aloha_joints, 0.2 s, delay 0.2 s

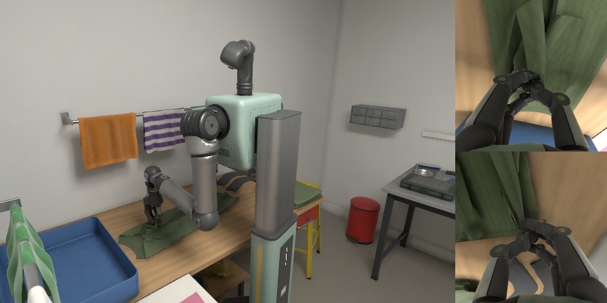R joints 4 3 1 101 13 -103 -14, 486 -275 831, 3 0 -100, 100 -1 3, 0, tips 0 1 141, 23 -3 142, 0 16 148, -23 -5 141. L joints -9 2 -5 117 2 -105 3, 408 212 849, 4 0 -100, -100 0 -4, 0, tips 0 -4 140, 23 6 141, 0 -16 150, -23 9 140. Torso joints 836. Base. Camera -576 908 1550, 59 -75 -30, -79 -62 1
[-0.158, 0.028, -0.088, 2.042, 0.033, -1.840, 0.061, 0.00, 0.000, -0.004, 0.140, 0.023, 0.006, 0.141, 0.000, -0.016, 0.150, -0.023, 0.009, 0.140, 0.063, 0.048, 0.019, 1.756, 0.230, -1.790, -0.239, 0.00, 0.000, 0.001, 0.141, 0.023, -0.003, 0.142, 0.000, 0.016, 0.148, -0.023, -0.005, 0.141, 0.836, 0.000, 0.000, 0.000]

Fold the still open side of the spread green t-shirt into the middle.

[-0.015, 0.020, -0.082, 1.979, 0.031, -1.899, 0.054, 0.00, 0.000, -0.020, 0.129, 0.023, 0.009, 0.140, 0.000, 0.011, 0.138, -0.023, 0.009, 0.140, 0.170, 0.047, 0.020, 1.640, 0.221, -1.784, -0.237, 0.00, 0.000, 0.017, 0.130, 0.023, -0.007, 0.140, 0.000, -0.008, 0.139, -0.023, -0.006, 0.140, 0.836, 0.000, 0.000, 0.000]
